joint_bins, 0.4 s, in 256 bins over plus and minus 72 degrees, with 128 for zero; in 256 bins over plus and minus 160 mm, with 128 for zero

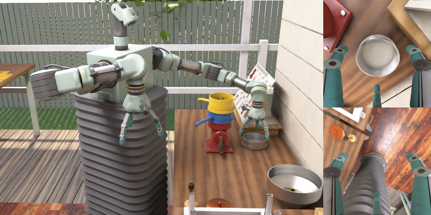R joints 126 70 -110 130 -109 114 -5, 341 -327 350, 0 0 -100, -90 -44 0, 142, tips 0 -81 147, 70 41 147, -70 41 147. L joints 63 51 -72 65 -133 95 83, 543 454 77, 0 0 -100, -17 99 0, 142, tips 0 81 147, 70 -40 147, -70 -41 147. Torso joints 374. Base. Camera 986 -1193 861, -50 79 -36, 85 53 -1

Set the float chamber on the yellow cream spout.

128 128 128 128 128 128 128 254 128 128 128 128 128 128 128 128 128 126 126 129 124 128 125 127 250 128 125 128 126 130 128 131 130 128 128 128 128 128
